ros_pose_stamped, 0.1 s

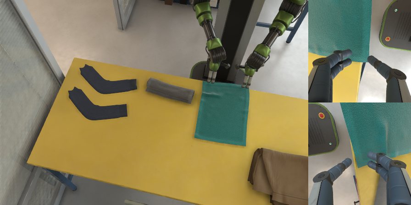R 330 -86 847, 28 0 -96, 96 0 28, 34, tips 0 -26 146, 12 25 147, -12 25 147. L 321 111 847, 26 0 -96, -96 0 -26, 34, tips 0 26 145, 12 -25 146, -12 -25 146. Base. Camera 1324 -147 2328, -45 -14 -88, -23 97 -3
right_pose: {position: {x: 0.3298, y: -0.0862, z: 0.8469}, orientation: {x: 0.701, y: 0.699, z: 0.098, w: 0.101}}
right_gripper: {position: 0.0344}
right_thumb: {thumb_x: 0.0000, thumb_y: -0.0264, thumb_z: 0.1456}
right_index: {index_x: 0.0115, index_y: 0.0254, index_z: 0.1466}
right_middle: {middle_x: -0.0115, middle_y: 0.0247, middle_z: 0.1465}
left_pose: {position: {x: 0.3212, y: 0.1105, z: 0.8469}, orientation: {x: -0.699, y: 0.702, z: -0.095, w: 0.093}}
left_gripper: {position: 0.0345}
left_thumb: {thumb_x: 0.0000, thumb_y: 0.0264, thumb_z: 0.1454}
left_index: {index_x: 0.0115, index_y: -0.0254, index_z: 0.1463}
left_middle: {middle_x: -0.0115, middle_y: -0.0249, middle_z: 0.1464}
base: {forward: 0.0000, left: 0.0000, turn_left: 0.000}

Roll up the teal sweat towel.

right_pose: {position: {x: 0.3269, y: -0.0869, z: 0.8397}, orientation: {x: 0.697, y: 0.696, z: 0.119, w: 0.124}}
right_gripper: {position: 0.0347}
right_thumb: {thumb_x: 0.0000, thumb_y: -0.0270, thumb_z: 0.1449}
right_index: {index_x: 0.0115, index_y: 0.0260, index_z: 0.1464}
right_middle: {middle_x: -0.0115, middle_y: 0.0246, middle_z: 0.1466}
left_pose: {position: {x: 0.3133, y: 0.1105, z: 0.8397}, orientation: {x: -0.695, y: 0.699, z: -0.119, w: 0.120}}
left_gripper: {position: 0.0344}
left_thumb: {thumb_x: 0.0000, thumb_y: 0.0272, thumb_z: 0.1452}
left_index: {index_x: 0.0115, index_y: -0.0256, index_z: 0.1462}
left_middle: {middle_x: -0.0115, middle_y: -0.0248, middle_z: 0.1464}
base: {forward: 0.0001, left: -0.0002, turn_left: 0.000}
